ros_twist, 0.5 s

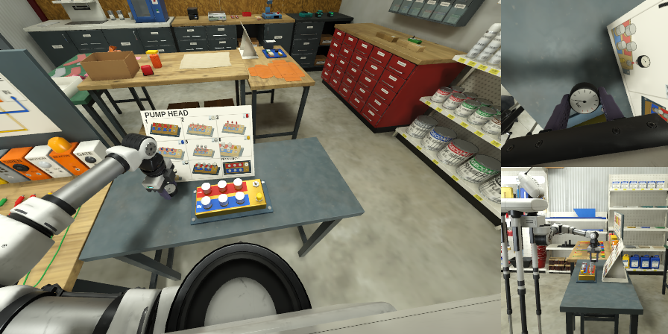R 623 249 71, 1 0 -100, 98 -21 1, 48. Base. Head -7 50. Camera 247 -9 607, 64 -8 -76, -12 -99 0

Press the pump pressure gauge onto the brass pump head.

twist: {linear: {x: -0.001, y: -0.191, z: 0.118}, angular: {x: 0.00, y: 0.00, z: -0.07}}
gripper: {position: 0.038}
cmd_vel: {linear: {x: 0.000, y: 0.000}, angular: {z: 0.000}}
head: {pan: 0.00, tilt: 0.00}
